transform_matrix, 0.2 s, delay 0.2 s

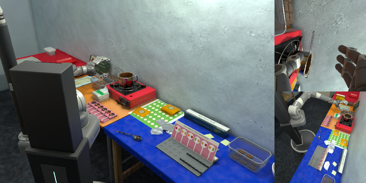R 846 82 243, 70 -70 -11, 15 -1 99, 95, tips 0 -60 176, 30 58 179, 0 58 178, -30 58 178. Base. Camera -798 -481 917, 87 17 -46, 19 -98 -1
matrix: 0.697 0.148 0.702 0.846 0.710 -0.008 -0.704 0.082 -0.099 0.989 -0.110 0.243; gripper: 0.095; thumb: 0.000 -0.060 0.176; index: 0.030 0.058 0.179; middle: 0.000 0.058 0.178; ring: -0.030 0.058 0.178
base: 0.000 0.000 0.000

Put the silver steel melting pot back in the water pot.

matrix: 0.691 0.251 0.677 0.830 0.715 -0.107 -0.690 0.099 -0.101 0.962 -0.254 0.265; gripper: 0.096; thumb: 0.000 -0.061 0.176; index: 0.030 0.058 0.178; middle: 0.000 0.059 0.178
